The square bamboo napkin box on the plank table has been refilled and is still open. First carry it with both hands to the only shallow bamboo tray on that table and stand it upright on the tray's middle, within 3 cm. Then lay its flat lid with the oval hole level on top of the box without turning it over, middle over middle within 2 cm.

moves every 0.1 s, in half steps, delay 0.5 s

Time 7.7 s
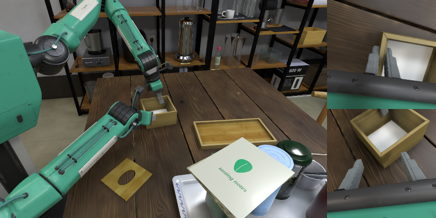C534 R486621420523558578596500472070e417599302 L501631461525596507525500403011e437523514

R498498499
R497498501500500500460
R497498501500500500460
R498498499500500500462
hold
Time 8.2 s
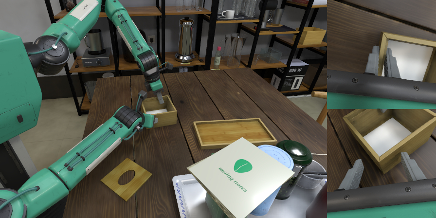C534 R488628425523558578596500472070e418602309 L501631461525596507525500403011e437523514

R495496507
hold
R496494509 L498498495
R496482509503500499500 L498484495
R497466507 L498466495
R499446504 L500446489498500499500
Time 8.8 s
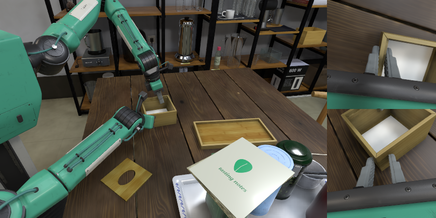C534 R488628424523558578596500471026e418602308 L501631462525596507524501403011e436523514

R504436500501502498500 L511436483498504499500
R522444487501510498500 L534442468498510499500
R540458475502514501500e510472495 L559458452498514499500
R552478467502518501500e507478494 L575478441498518499500
R554490465503520499500e505486498 L578488438498520499500
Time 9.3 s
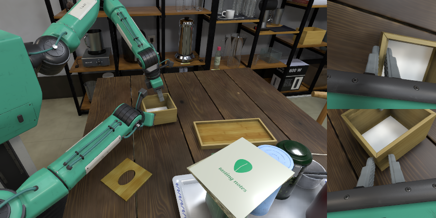C534 R488624424524558578596500471025e418601308 L501627462525597507524501403011e435522514

R554494465501520498500 L576494437498520499500
R554494465501520498500 L574494437498520499500
R556496466503520499500 L576496437498520499500
R556496466503520499500 L576496437496520499500
R556498466501520498500e506490511 L574498437496520499500
